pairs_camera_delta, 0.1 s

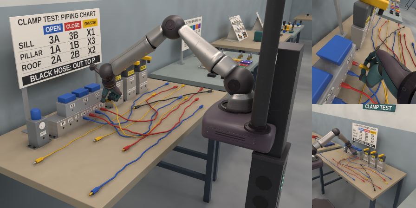R -252 -7 1596, -39 81 43, 49 -21 85, 3, tips 18 34 106, 18 58 108, 6 45 63, -10 43 56, -22 42 50. Base. Camera 671, 2 -93 -37

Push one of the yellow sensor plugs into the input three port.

position x=-1 y=+0 z=-1 grip=-3 thumb thumb_x=+1 thumb_y=+7 thumb_z=-3 index index_x=+1 index_y=-6 index_z=-3 middle middle_x=+0 middle_y=+0 middle_z=+0 ring ring_x=+0 ring_y=+0 ring_z=+0 little little_x=+0 little_y=+0 little_z=+0 | base forward=+0 left=+0 turn_left=+0.0
